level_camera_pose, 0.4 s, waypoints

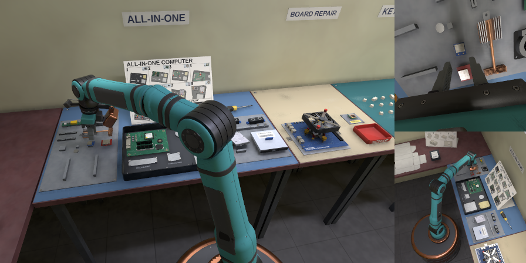R -424 718 805, -14 99 -2, -13 0 99, 36. Camera 786, 2 65 76, 100 -3 0
R394679451486599498487500599036

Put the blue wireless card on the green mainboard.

R389685452485599497487501599036
